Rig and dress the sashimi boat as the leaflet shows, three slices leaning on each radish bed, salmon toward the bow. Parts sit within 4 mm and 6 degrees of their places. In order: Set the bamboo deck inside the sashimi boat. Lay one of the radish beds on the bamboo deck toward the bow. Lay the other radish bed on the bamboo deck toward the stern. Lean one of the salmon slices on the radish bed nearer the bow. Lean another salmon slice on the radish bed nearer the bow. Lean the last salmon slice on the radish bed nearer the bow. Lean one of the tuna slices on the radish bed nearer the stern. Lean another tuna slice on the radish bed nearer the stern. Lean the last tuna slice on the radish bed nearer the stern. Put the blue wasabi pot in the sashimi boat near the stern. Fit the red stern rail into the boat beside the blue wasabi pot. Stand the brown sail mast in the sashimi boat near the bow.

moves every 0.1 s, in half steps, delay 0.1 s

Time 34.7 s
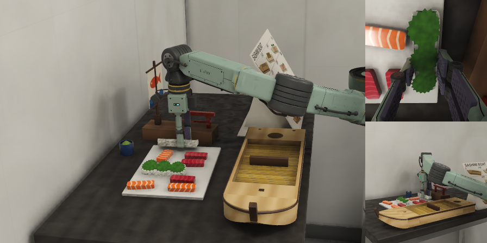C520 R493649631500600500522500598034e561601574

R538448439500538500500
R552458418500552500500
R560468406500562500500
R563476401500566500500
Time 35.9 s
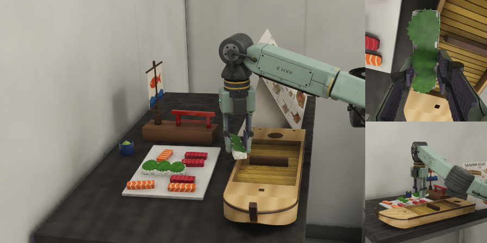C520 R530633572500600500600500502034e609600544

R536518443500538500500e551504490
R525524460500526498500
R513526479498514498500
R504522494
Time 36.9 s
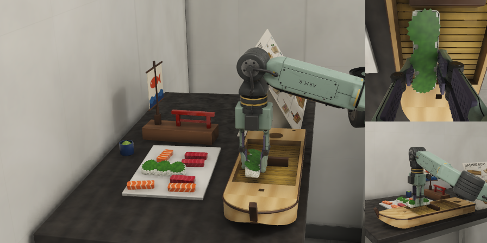C520 R537639561500600500597500476034e622603541

R500522502
R500526502
R500524500
R500516500
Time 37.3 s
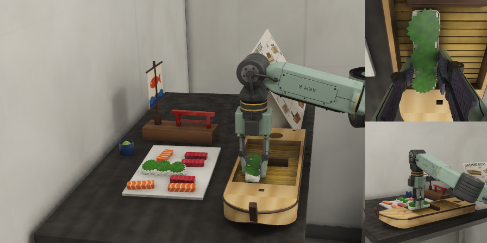C520 R538643561500600500597500476034e622605540

R500508500500500500508
hold
hold
hold
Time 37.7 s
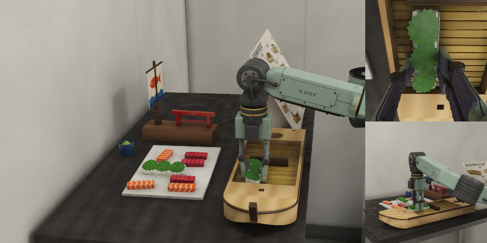C520 R537646561500600500597500476039e623606540

R500498500
R500488500
R500472500
R498456500
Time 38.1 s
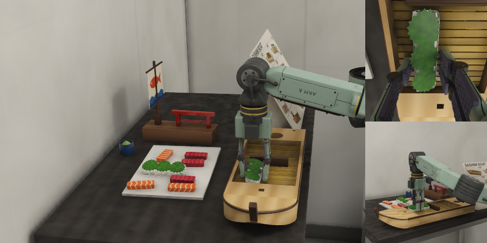C520 R537644561500600500597500476042e622606540

R494446502500496500500
R477452512500482500500
R456468523500468500504
R432482535500450500500
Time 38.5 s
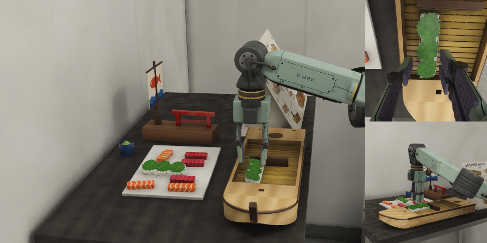C520 R535634562500600500598500482042e619600542

R415490542498436500500e418474530
R403498549498426500500e402492533
R397506551500422500500e400496539
R393512552500420502500
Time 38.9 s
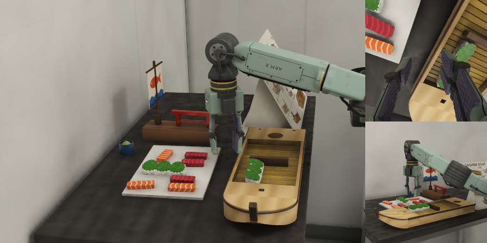C520 R518631571501600500596499527046e601595548

R395514551498422502500
R399518549498426502500
R413520544498434502500
R424524537500440502500
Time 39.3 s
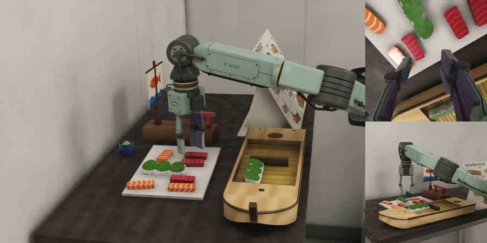C520 R495634582501600500566499575046e580593560

R438530530500452502500
R452536523498464502500
R467536514498476502500
R484530505500488502500
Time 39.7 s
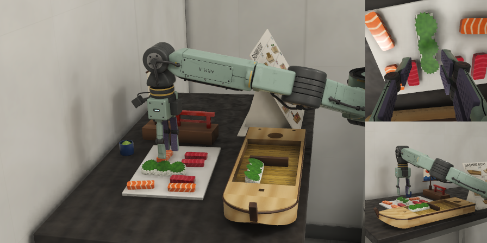C520 R481640589501600500533500594046e568596570

R494522502
R500512500
hold
hold
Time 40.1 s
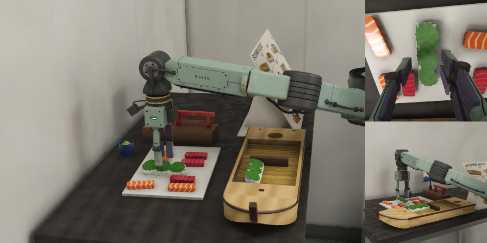C520 R479645590500600500528500596046e566598570

hold
R500510500500496500500
R500522502500494500500
R502528502
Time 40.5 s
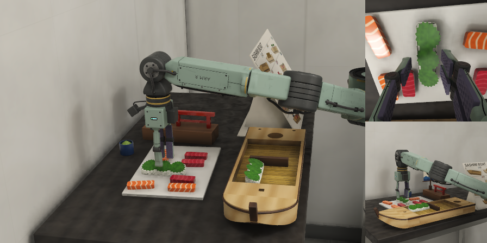C520 R479646590500600500527500596046e566599570

R500526500
R500522500
R500516500
R500512500
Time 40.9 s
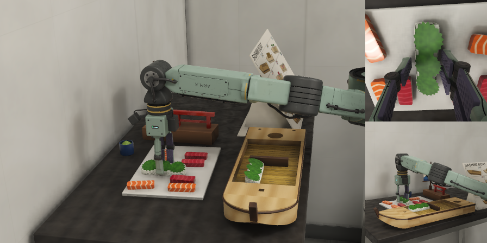C520 R479652590500600500526500597046e567601568

R500506500500500500486
hold
hold
hold
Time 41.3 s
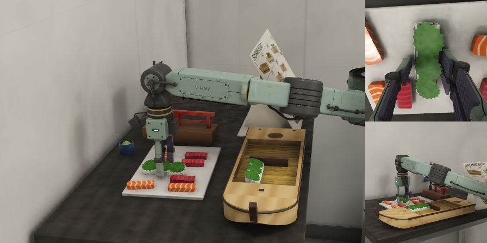C520 R480653590500600500526500597043e567602568

hold
hold
R500498500
R500484500
R502466500500498500500
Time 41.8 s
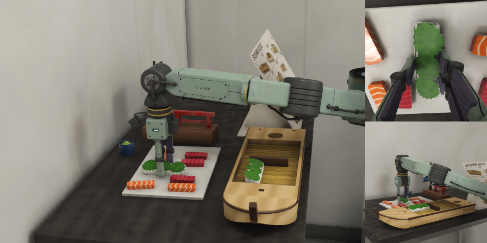C520 R480653590500600500526500597034e567602568

R512440503498488500500
R528422506496474500500
R561428514492448501500e543448489
R587442518488424501500e556460472
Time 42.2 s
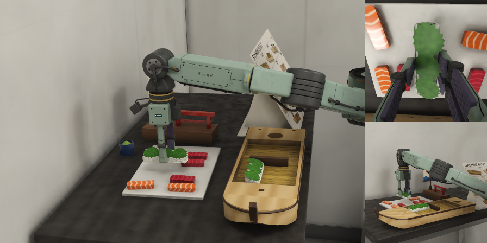C520 R482641591500600499516501599034e569595569

R606460521490414499500e561480460
R616472520496412498500e563494453
R622484518504414498500e566520441
R627490515508418501500e576534435
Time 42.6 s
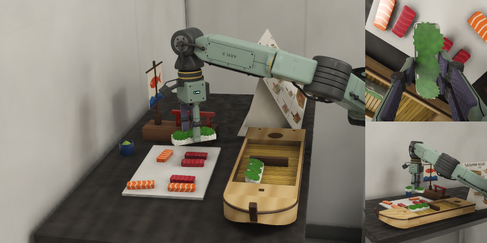C520 R504632595502600492457508590034e583589561

R627496511508424503500e588530440
R621500510506428504500e595514453
R609506508506438502500
R589512508504452500500e575506477
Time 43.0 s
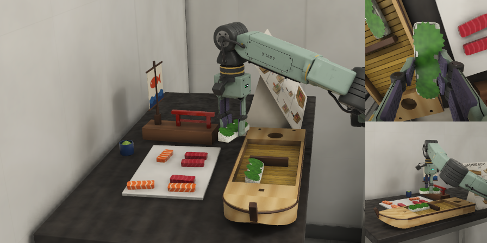C520 R531630598500600498414501551034e602594548

R565528505502464500500e553518480
R540540503502476500500e533522484
R520538501502488498500e517516489
R506526500
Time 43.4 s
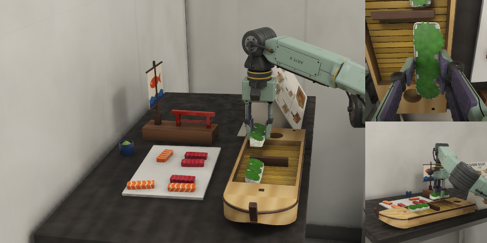C520 R546636599499600499403499525034e615597544

R500512500
hold
R500500500
hold
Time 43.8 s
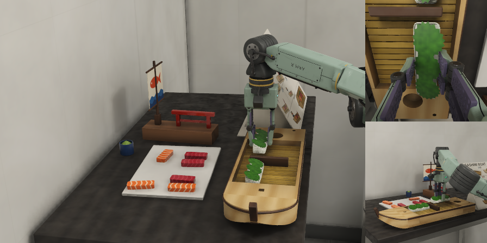C520 R547639599500600500403500524034e615598543

R500502500
R500512498
R500524498
R500526498
R500522500
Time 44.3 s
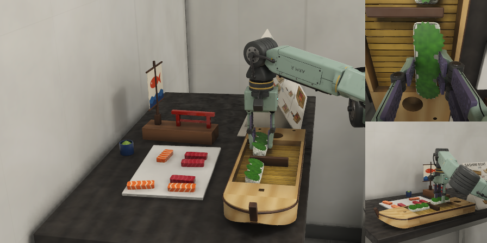C520 R547642599500600500403500524034e615599543

R500516500
R500508500500502500508
R500502500
hold
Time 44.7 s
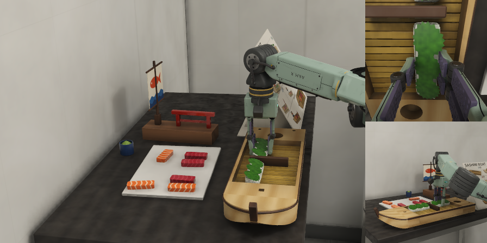C520 R547646599500600500403500525035e616601542

hold
R500498500
R500486500
R500470500
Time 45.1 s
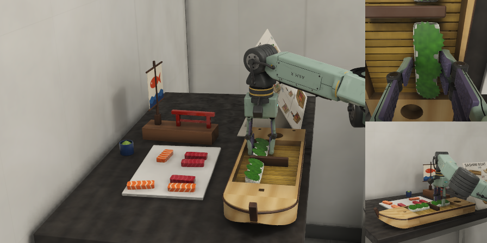C520 R547645599500600500403500525042e616601542

R500454500
R494446502500504500500
R474456508500518500500
R451472513500536500538
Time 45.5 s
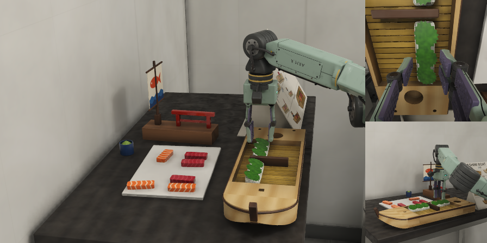C520 R546635599500600500404500528042e615597544

R421486520500556500500
R404498525500570500500
R392508530500578500500
R386514532500584502500e401508547
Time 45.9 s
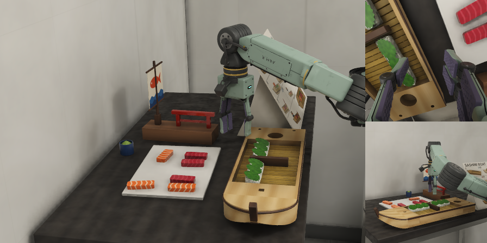C520 R528633604501600500426500567059e598598548

R382516532500586502500e406506555
R382518530498586502500
R388524528500582504500
R398530527500576504500
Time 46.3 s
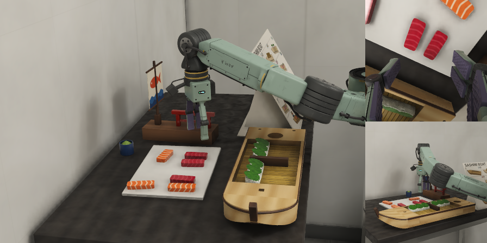C520 R502636611502600500481500598080e575601560

R411532522500564504500e440514554
R427532519498554502500e459500547
R443534514498542502500e472502536
R459536509500530504500
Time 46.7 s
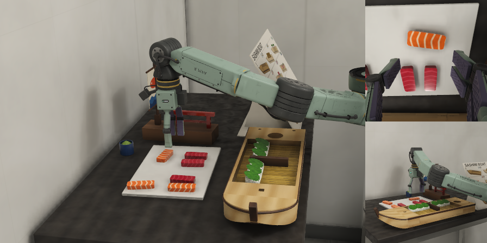C520 R484643616501600500527500596080e561604573

R476532504500516504500
R490522501500506502500
R498510500
hold
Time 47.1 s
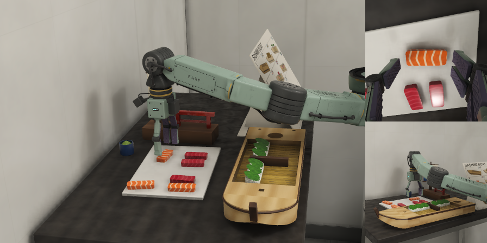C520 R480649617500600500537500593080e558607576

hold
R500500500
R500502500
R498510502500498500500
R498518502500496500500
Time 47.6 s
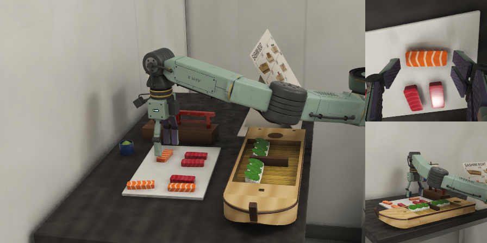C520 R480649617500600500537500593080e558607576

R498520502
R500518500500498500500
R500512498
R500506498500500500487
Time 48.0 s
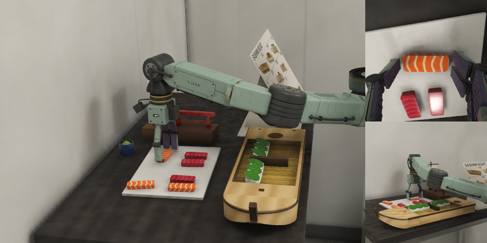C520 R480653617500600500535500594080e558609575

R500502500
hold
hold
hold
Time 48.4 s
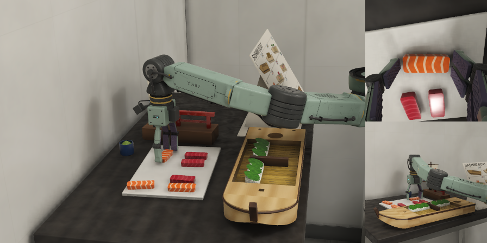C520 R480654617500600500535500594080e558609575

hold
hold
hold
R500498500500500500497
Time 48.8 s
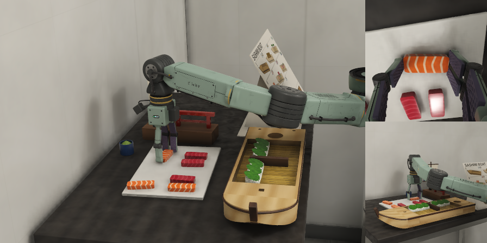C520 R480654617500600500535500594068e558609575

R500484500
R504466496500502500490
R521446481496512502500
R539432461494526502500
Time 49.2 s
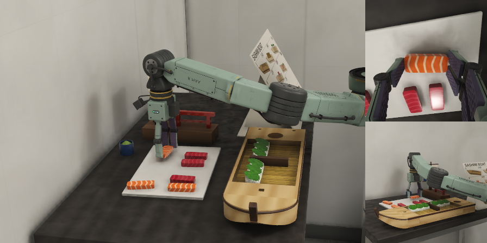C520 R480649616500600500537500593065e558608575

R560434438492540505505
R573450423490548507500
R580462414488554507500
R584470414489556509500
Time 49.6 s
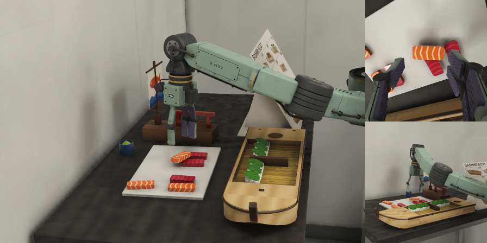C520 R494636602494600494563509577070e571601564

R586478412491556511497
R554488444494536506500
R517498481
hold
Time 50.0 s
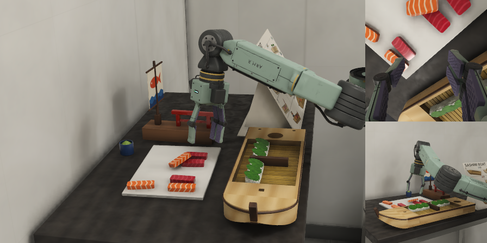C520 R508631588484598491584518552067e591601550

hold
hold
R492504507502500498517
R483512515502498496500
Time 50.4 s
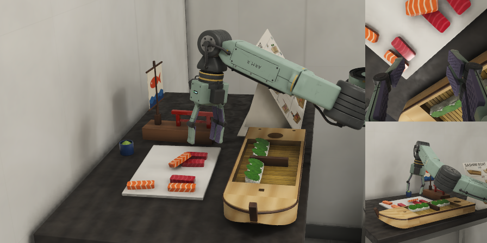C520 R508632588485599491584517552067e591601550

R470522526504496494500
R458528535507494489500
R451532542507492487500
R451532540507492489500
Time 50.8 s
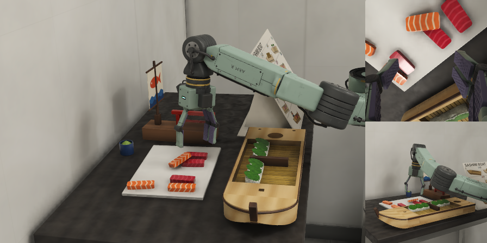C520 R500637594492600495583509556084e583603554

R458526533507494491500
R466522526506496494500
R477514520504496496500
R487508513502498498500
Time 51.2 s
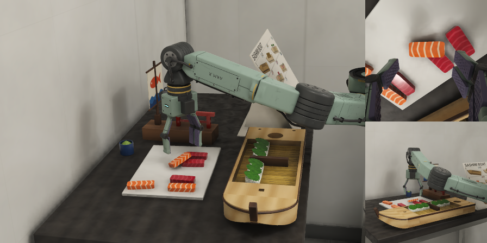C520 R492642601499600499580501559084e571605562

hold
hold
R500500500
hold
R500500500500500498496
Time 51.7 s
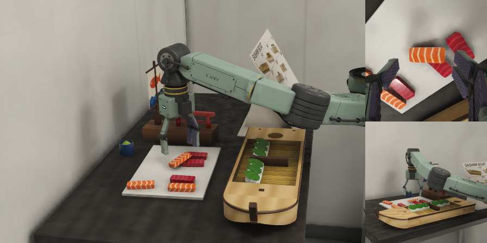C520 R491643602500600500580500560084e569606564

R498502500499498492500
R494504500499498484500e476486530
R488508503496496470500e456478559
R486510503495496460500e440484582
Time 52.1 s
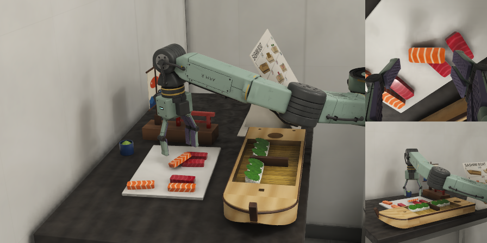C520 R490644602506600500579495561080e566605567

R490518505495496462500e442494582
R496522502496496468500e459490571
R500518500497498482500e479486544
R502512500e497490512
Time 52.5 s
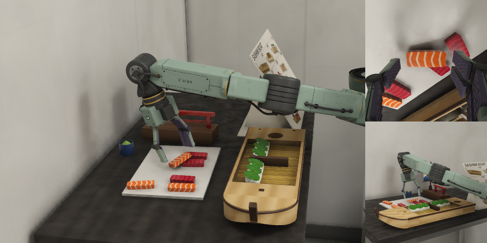C520 R488647603533594497573476563080e555602584

R506516500e504496494
R506516500500500500500
R504512500
R502506500500500500487
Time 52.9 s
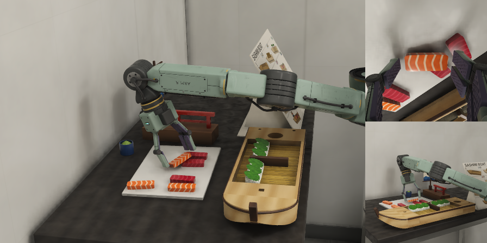C520 R489650603536593497573474564080e555601584

hold
hold
hold
R500498500
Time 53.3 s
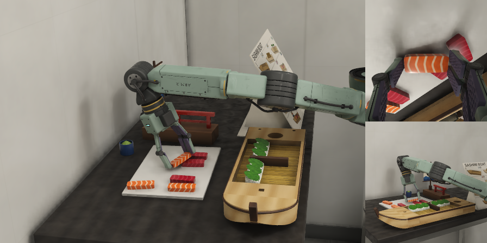C520 R489651603536593497573474564067e555601584

R500486500
R504470498
R519454483498508506500
R536444465497518512500
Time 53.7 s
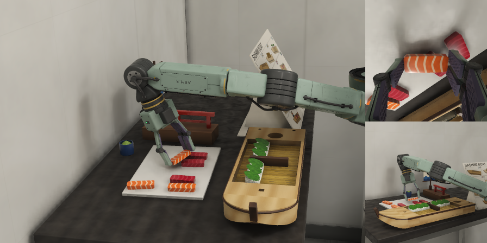C520 R489648603536593497573474564067e555600584

R558444444495530520500
R575456429496540526500
R583472422500544530500e630490387
R586478418502546532500e632544376
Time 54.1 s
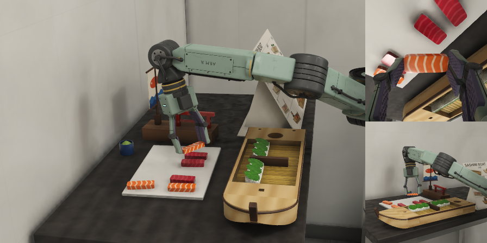C520 R501637591520597488587488547067e574588569

R586480414504546532500e641558390
R588484416506546532500e652554413
R590488417508546530500
R587492420510546529500
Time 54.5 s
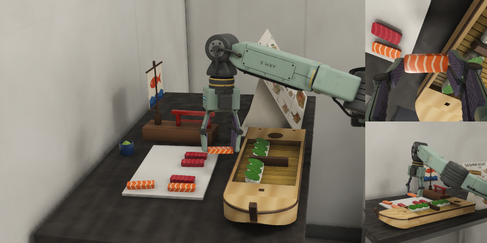C520 R520633573490599488598511514067e605597546

R575498429512540525500
R566506437511534519500
R551516452511528515500
R536522467509520509500
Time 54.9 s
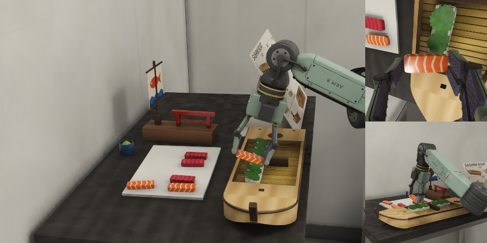C520 R537632557469595502594531485067e635615537

R519524483504510504500
R508520493
R500512500500500500500
R500504500
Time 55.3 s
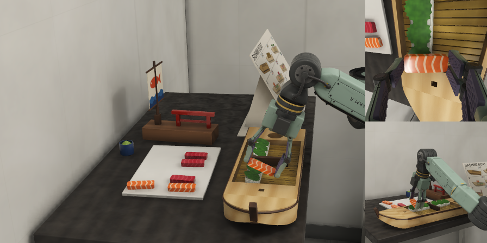C520 R542637553464593509590537478067e642625537

hold
hold
R500512500500502500500
R500522500
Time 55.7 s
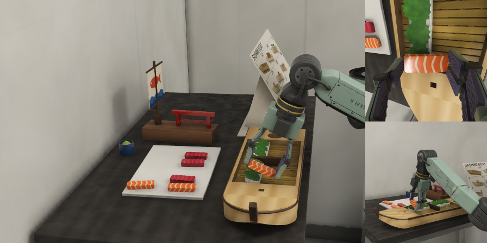C520 R542637553464593509590537477067e642625537

R500524500
R500520502
R500512502
R500506500500500498510
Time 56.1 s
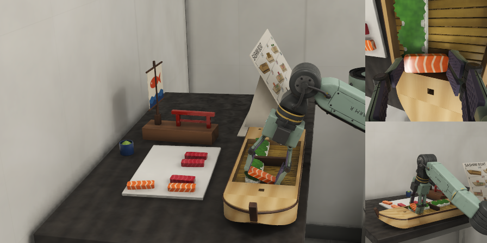C520 R542642553464593509590537477067e643629537

hold
hold
hold
R500498500
